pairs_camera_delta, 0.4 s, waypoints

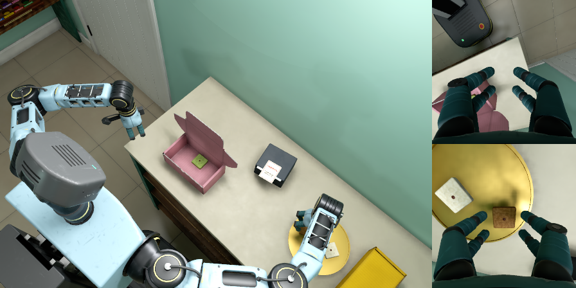R 325 289 1228, -1 46 89, -94 -30 15, 54, tips 18 -35 131, 19 35 131, -19 34 131, -19 -35 131. L -291 -49 1289, 0 47 88, -37 -82 44, 29, tips 19 22 131, 19 -23 131, -19 -23 131, -19 23 131. Base. Camera 1270, 1 -46 -89

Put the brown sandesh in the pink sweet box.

R: position x=+2 y=+12 z=+28 rotation rx=+0.5 ry=+0.7 rz=+0.3 grip=-1 thumb thumb_x=+0 thumb_y=+0 thumb_z=-1 index index_x=+0 index_y=+0 index_z=+0 middle middle_x=+0 middle_y=+0 middle_z=+0 ring ring_x=+0 ring_y=+0 ring_z=+0 | L: position x=+0 y=-1 z=+0 grip=+1 thumb thumb_x=+0 thumb_y=+0 thumb_z=+0 index index_x=+0 index_y=+0 index_z=+0 middle middle_x=+0 middle_y=+1 middle_z=-1 ring ring_x=+0 ring_y=+0 ring_z=+0 | base forward=+0 left=+0 turn_left=+0.0
